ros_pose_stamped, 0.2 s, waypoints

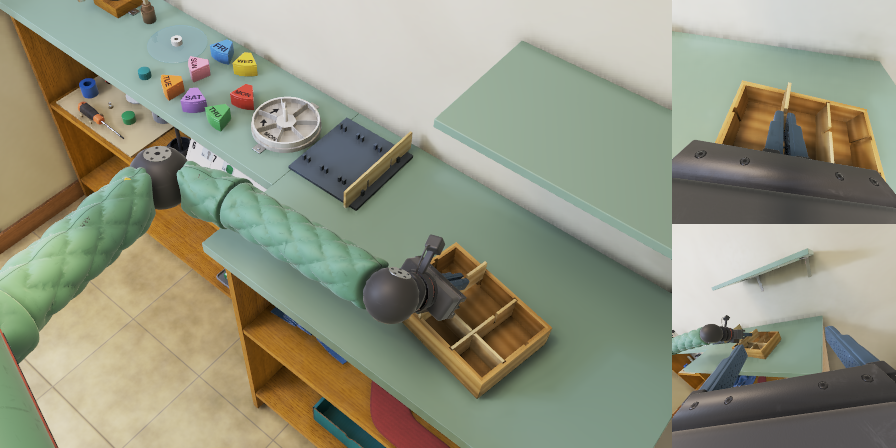R 417 -551 1080, 96 29 -7, 28 -96 -7, 110. L 797 -164 904, 80 -18 -57, -22 -98 0, 4. Base. Camera 96 -451 1979, 48 39 -78, 63 -78 0
right_pose: {position: {x: 0.4167, y: -0.5513, z: 1.0796}, orientation: {x: -0.728, y: -0.079, z: -0.670, w: 0.123}}
right_gripper: {position: 0.1100}
left_pose: {position: {x: 0.7969, y: -0.1641, z: 0.9036}, orientation: {x: 0.881, y: -0.098, z: 0.460, w: 0.049}}
left_gripper: {position: 0.0041}
base: {forward: 0.0000, left: 0.0000, turn_left: 0.000}

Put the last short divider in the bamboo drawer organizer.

right_pose: {position: {x: 0.4167, y: -0.5511, z: 1.0797}, orientation: {x: -0.727, y: -0.080, z: -0.670, w: 0.123}}
left_pose: {position: {x: 0.7973, y: -0.1643, z: 0.8978}, orientation: {x: 0.881, y: -0.098, z: 0.460, w: 0.049}}
left_gripper: {position: 0.0002}
